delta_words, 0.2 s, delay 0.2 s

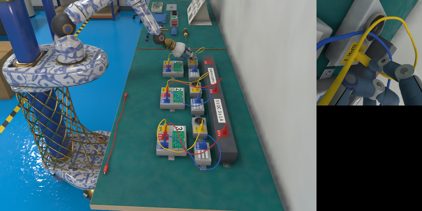R 195 716 1408, 79 58 18, 59 -81 3, 13, tips 0 28 102, 7 4 146, -6 5 145. Base. Camera 780, -1 61 80, 100 2 0

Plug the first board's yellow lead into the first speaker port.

R right 3 up 3 away 1 tipleft 1 open 2t500500500i484493490m515492491 B500500500
